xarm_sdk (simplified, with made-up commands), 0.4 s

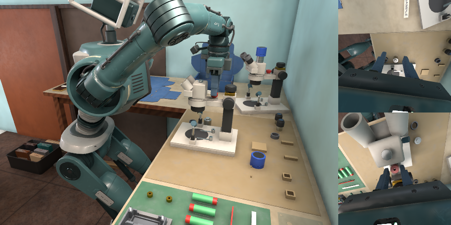R 404 -68 204, -1 0 -100, 25 97 0, 30. L 417 165 191, 0 0 -100, 88 -47 0, 46. Base. Camera 325 -852 472, -9 91 -41, 100 10 -1
right.set_servo_cartesian([403.8, -67.7, 204.0, 179.9, -0.6, 165.6])
right.set_gripper_position(229)
left.set_servo_cartesian([417.2, 165.3, 191.4, -179.8, 0.1, 62.2])
left.set_gripper_position(354)
base.move(0.0, 0.0, 0.0)

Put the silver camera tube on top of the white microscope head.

right.set_servo_cartesian([405.6, -68.4, 214.0, 179.5, -0.3, 219.2])
left.set_servo_cartesian([417.2, 165.3, 191.2, -179.8, 0.1, 62.2])
base.move(0.2, 0.0, 0.0)
